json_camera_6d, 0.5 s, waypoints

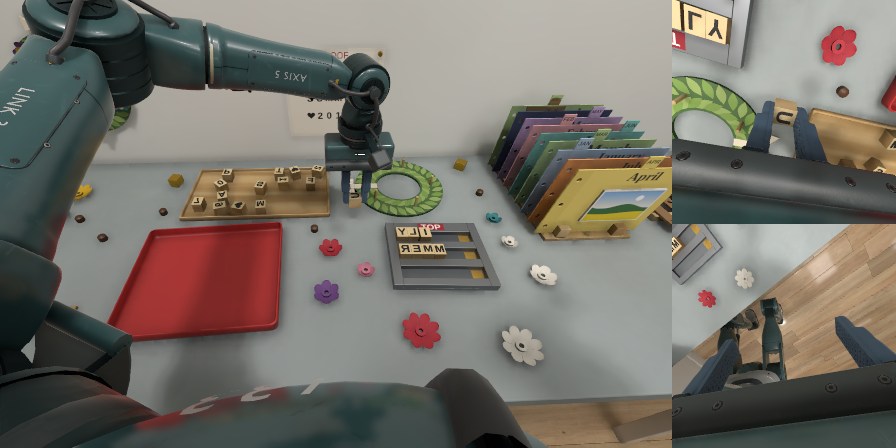R 355 7 139, 0 70 71, 93 26 -25, 110. L 36 -54 571, -1 70 72, -100 4 -5, 23. Base. Head 21 46. Camera 1238, 0 -70 -71
{"right": {"position": [0.355, 0.007, 0.139], "rotation": [0.359, -0.667, 0.653, 0.933, 0.256, -0.252], "gripper": 0.110}, "left": {"position": [0.036, -0.054, 0.571], "rotation": [0.058, 0.716, -0.696, -0.998, 0.036, -0.046], "gripper": 0.023}, "base": [0.000, 0.000, 0.000], "head": [0.368, 0.796]}

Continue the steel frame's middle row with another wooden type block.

{"right": {"position": [0.354, 0.006, 0.139], "rotation": [0.359, -0.667, 0.653, 0.933, 0.257, -0.251], "gripper": 0.110}, "left": {"position": [0.148, -0.010, 0.528], "rotation": [-0.826, 0.404, -0.392, -0.563, -0.593, 0.575], "gripper": 0.017}, "base": [0.000, 0.000, 0.000], "head": [0.365, 0.795]}
